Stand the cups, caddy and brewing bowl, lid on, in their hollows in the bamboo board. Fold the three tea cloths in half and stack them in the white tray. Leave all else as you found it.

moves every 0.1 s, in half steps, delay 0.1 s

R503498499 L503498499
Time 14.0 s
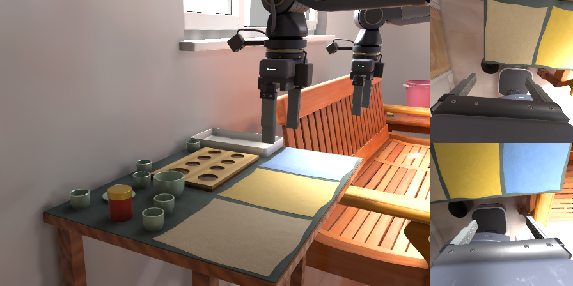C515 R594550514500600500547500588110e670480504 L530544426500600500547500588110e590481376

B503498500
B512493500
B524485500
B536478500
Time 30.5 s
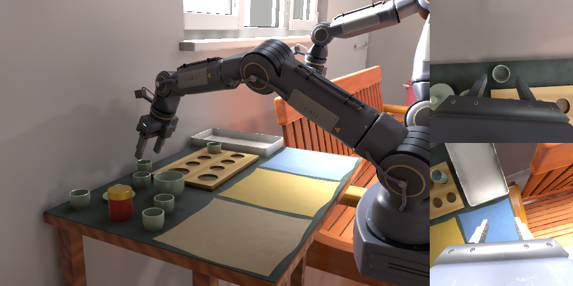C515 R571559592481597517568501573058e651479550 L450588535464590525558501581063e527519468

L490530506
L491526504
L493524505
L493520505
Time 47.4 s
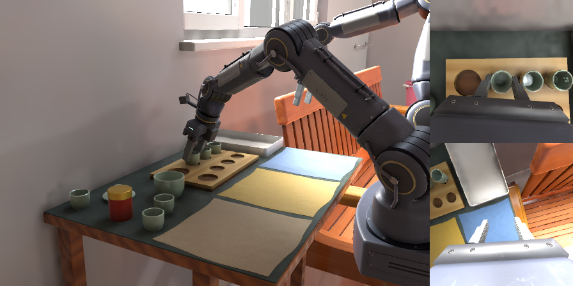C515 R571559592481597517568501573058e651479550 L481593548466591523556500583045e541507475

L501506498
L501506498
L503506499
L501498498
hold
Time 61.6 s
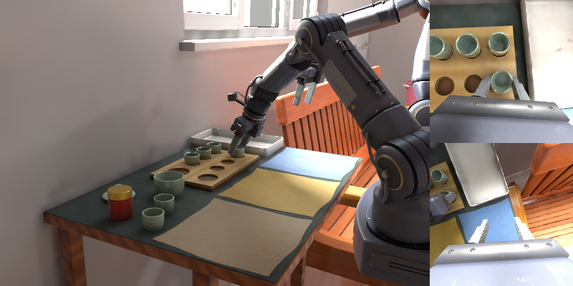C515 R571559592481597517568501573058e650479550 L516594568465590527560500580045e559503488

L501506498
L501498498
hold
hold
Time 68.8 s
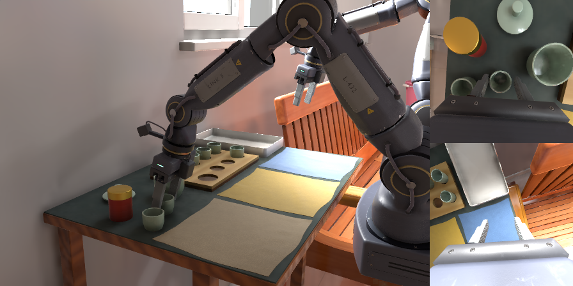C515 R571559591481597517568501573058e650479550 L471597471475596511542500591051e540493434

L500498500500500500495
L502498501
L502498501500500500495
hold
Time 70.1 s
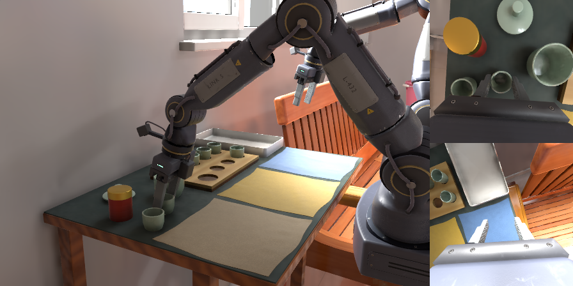C515 R571559591481597517568501573058e650479550 L471596471475596511542500591045e540493434

L503460499
L503448499
L504442500500502500500
L507444508
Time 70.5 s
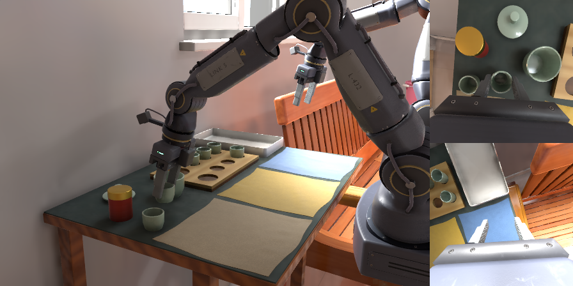C515 R571559591481597517568501573058e650479550 L471587471475596511543500590045e544490432

L519452530500502500500
L533464555500504500500
L541480570500506500500
L543490578500508500500
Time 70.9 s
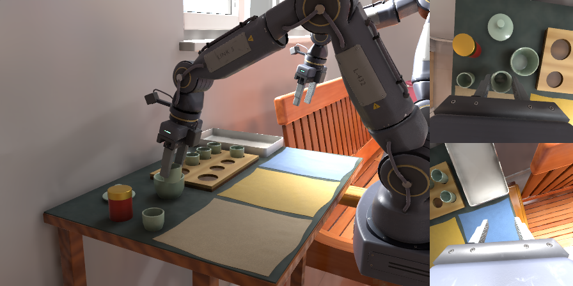C515 R571559591481597517568501573058e650479550 L477579482476596512545500589045e548487434

L546496582500508500500
L547496584502506501500
L545496583502506501500
L543498583500506500500
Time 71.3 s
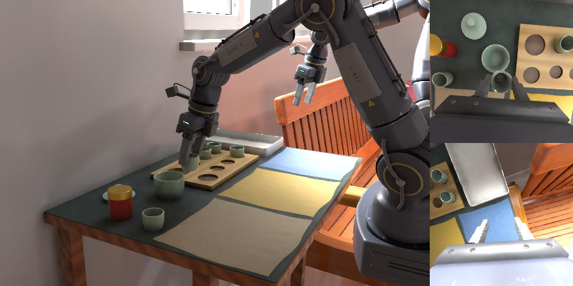C515 R571559591481597517568501573058e650479550 L486578499476596514550500587045e550486442

L541498583500506500500
L540500585500506500500
L539504587500506500500
L536504583502506501500
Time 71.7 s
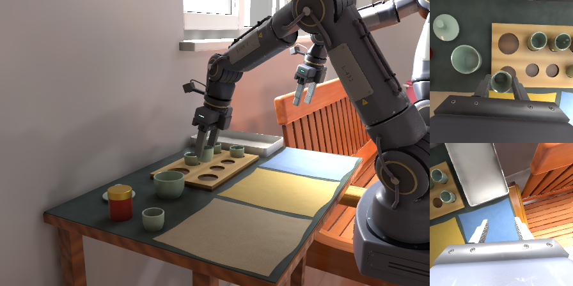C515 R571559592481597517568501573058e650479550 L494579518477596514553501585045e550488453

L534504582502506501500
L535506585
L535506585500504500500
L535506585500506500500
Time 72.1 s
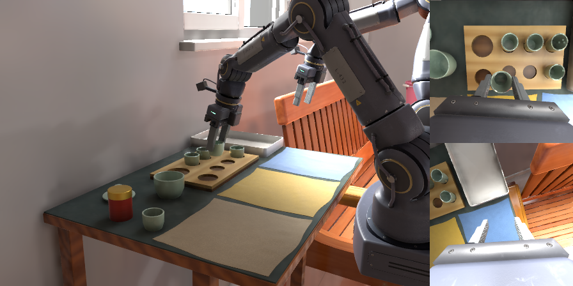C515 R571559592481597517568501573058e650479550 L502580536477596515556501583045e551492465

L533510582503506499500
L531514576503506499500
L522526554
L515536532
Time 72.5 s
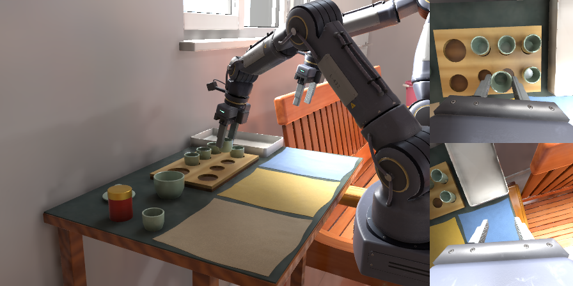C515 R571559592481597517568501573058e651479550 L508584551478596516559500581045e552498476

L505534512
L502524501
L501512498
hold
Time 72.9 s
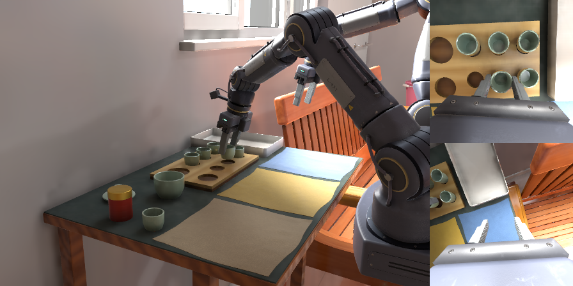C515 R571559592481597517568501573058e651479550 L508590553478596517559500581045e551500479

hold
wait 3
L500498496
hold
hold
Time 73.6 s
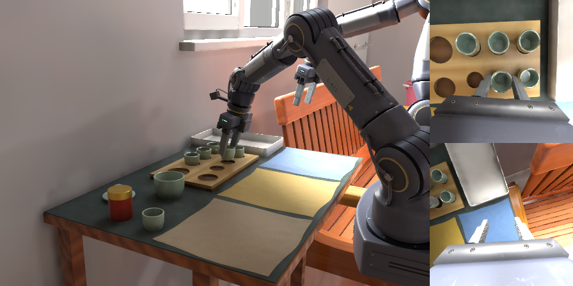C515 R571559592481597517568501573058e651479550 L508590553478596517559500581045e551500479

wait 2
L499502497499500502500
L499506497
L501508498
L501506498
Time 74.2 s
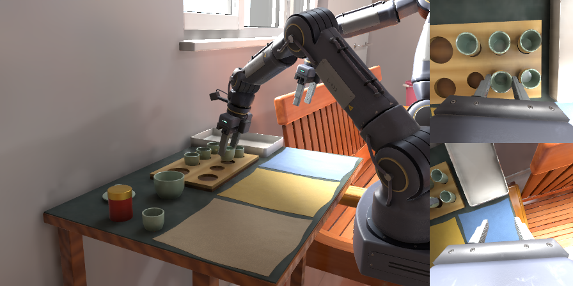C515 R571559592481597517568501573058e651479550 L508591553477596516559500581045e551501479

L502506496
L502508496
L501508498
L501508498
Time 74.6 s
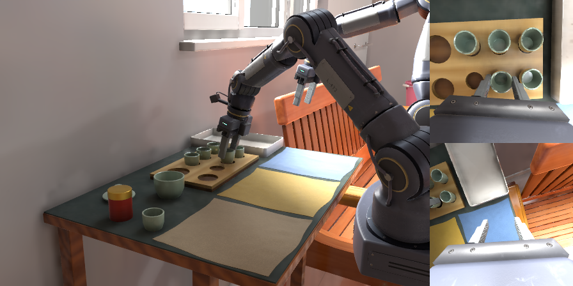C515 R571559592481597517568501573058e651479550 L508593553477596516559500581045e551501480

L501506498
L501506498
L501506498
L501498498
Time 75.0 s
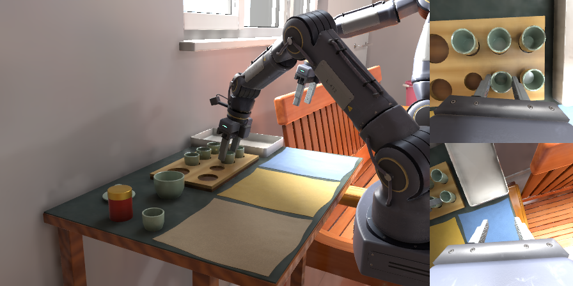C515 R571559592481597517568501573058e650479550 L508594553477596516559500581045e551502480

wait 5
L501498498500500500510
hold
hold
hold
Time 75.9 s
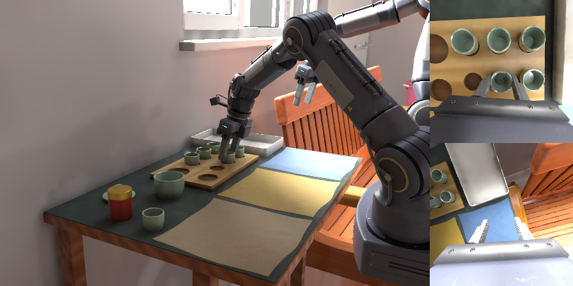C515 R571559592481597517568501573058e651479550 L508594553477596516559501581053e551502480

hold
hold
L503490495
L504480493
L508464493
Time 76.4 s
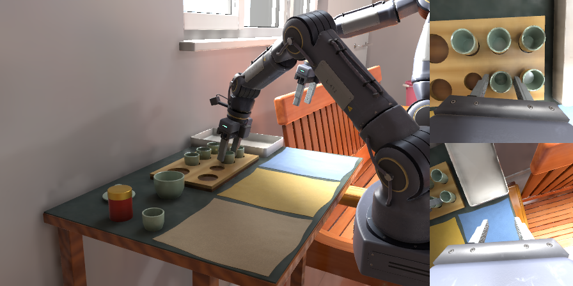C515 R571559592481597517568501573058e651479550 L508593553477596516559500581055e552501480

L509452491
L506444479
L499446462500498500500
L484462438498496499500
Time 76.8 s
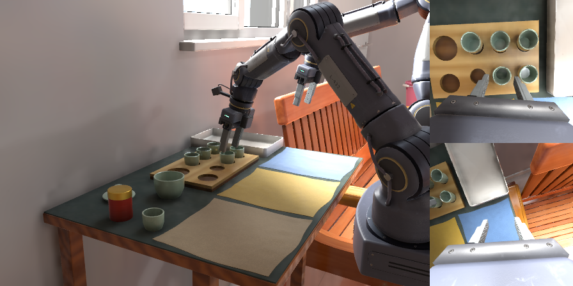C515 R571559592481597517568501573058e651479550 L510583550477596516559500581055e554495474

L470480418498494499503
L462490402501492498500
L462492402501492498504
L461492400498492499500
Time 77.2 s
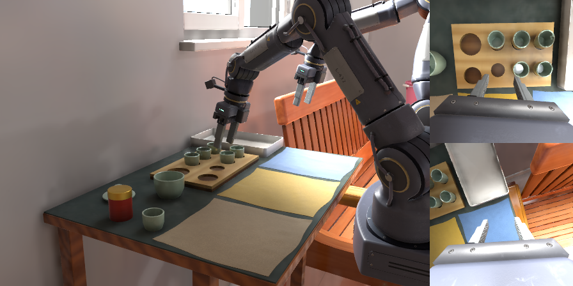C515 R571559592481597517568501573058e650479550 L503579533477596515555500583055e553489461

L462492402498494499503
L463492405500494500500
L463492405500492500500
L463494405498492499500
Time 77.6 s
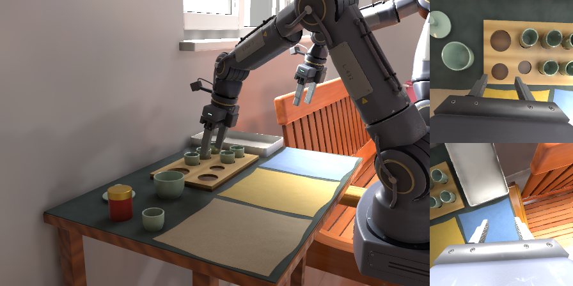C515 R571559592481597517568501573058e650479550 L495578513477596514551500586060e552486448

L461496404498492499500
L463502405499492497500
L463504405501492498500
L462508402500492500500
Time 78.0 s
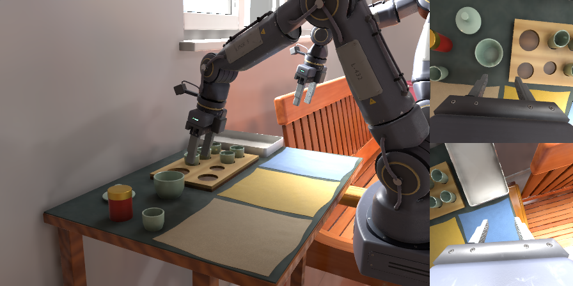C515 R571559591481597517568501573058e650479550 L487578493478597512546500589060e552485438

L463512405498492499500
L463514405498492499500
L463514405500492500500
L464512408500492500500
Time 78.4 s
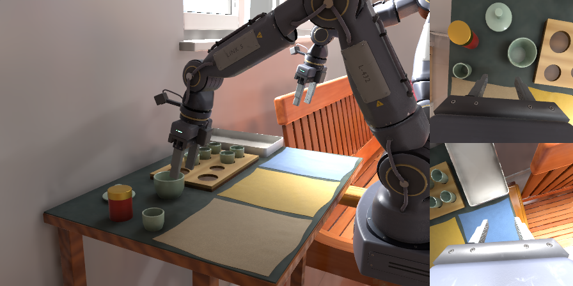C515 R571559591481597517568501573058e650479550 L479580472477597510541500591060e551486430

L466512413500492500500
L470510422500494500500
L476508436500494500500
L483504458
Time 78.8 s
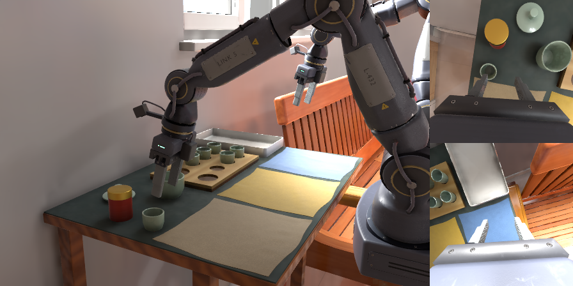C515 R571559591481597517568501573058e650479550 L472583455477597509536500593060e549487425

L490504475498498499500
L497502487
hold
hold
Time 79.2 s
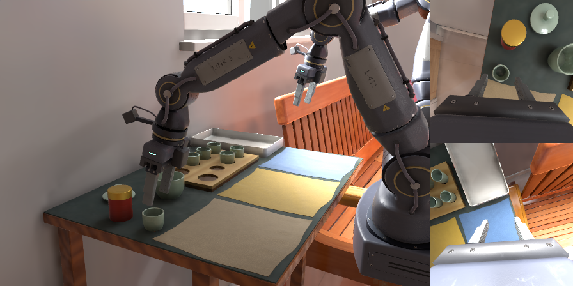C515 R571559591481597517568501573058e650479550 L470584450478597508535500594060e548488425

hold
hold
L502498501
hold
L502498501
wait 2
L502506501
L500514500
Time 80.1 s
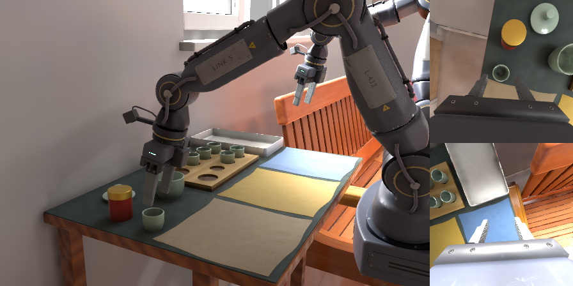C515 R571559591481597517568501573058e650479550 L470584451478597508535500594060e547488425

L500524500502498501500
L497530501
L497530501
L496528503
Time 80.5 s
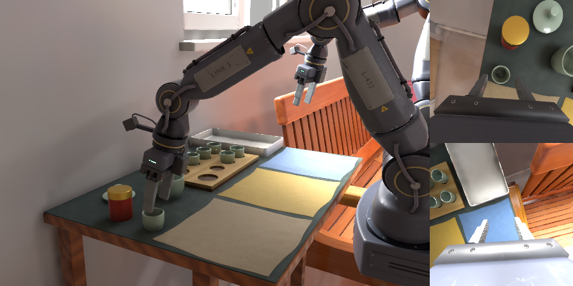C515 R571559591481597517568501573058e650479550 L469590451477597509534500594060e545490426

L496526503
L496524500
L496520500
L497514501
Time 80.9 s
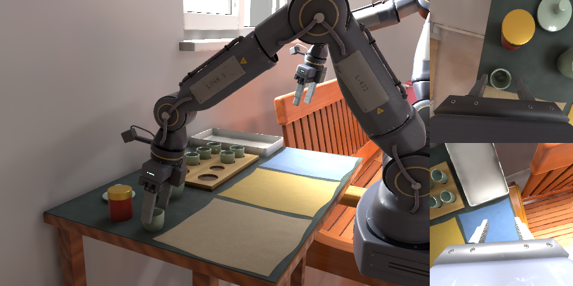C515 R571559591481597517568501573058e650479550 L468595451477597509534500594060e541492427

L499506502
hold
hold
L503498499500500500495
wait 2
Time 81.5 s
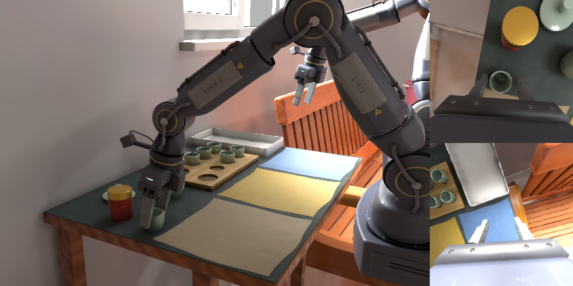C515 R571559591481597517568501573058e650479550 L468597452477597509534500594060e541493427

hold
L501500498500500500495
hold
L502498501500500500495
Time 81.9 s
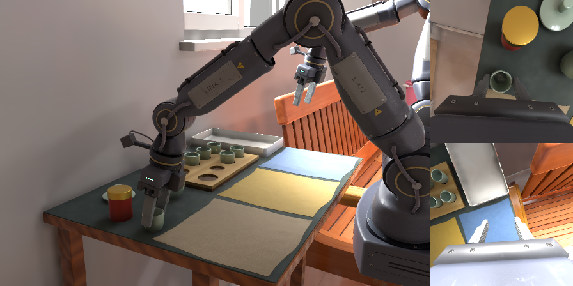C515 R571559591481597517568501573058e650479550 L468597451477597509534500594050e541493427

L502498501
L502498501500500500495
hold
hold
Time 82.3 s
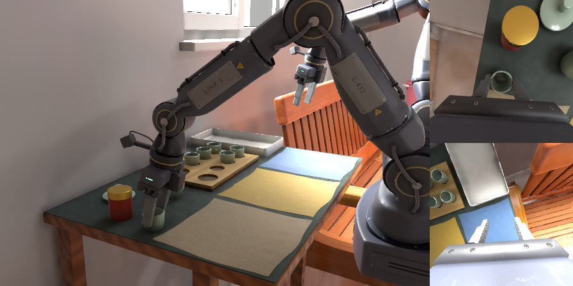C515 R571559591481597517568501573058e650479550 L468597452478597509534500594045e541493427

hold
L503488499
L503476499
L501460498
L503448499
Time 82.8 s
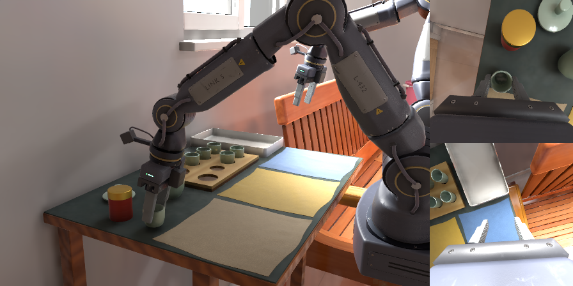C515 R571559591481597517568501573058e650479550 L468593451477597509534500594045e543491427

L506442505499502502500
L510442516
L521456542500504500500
L531472567500506500500
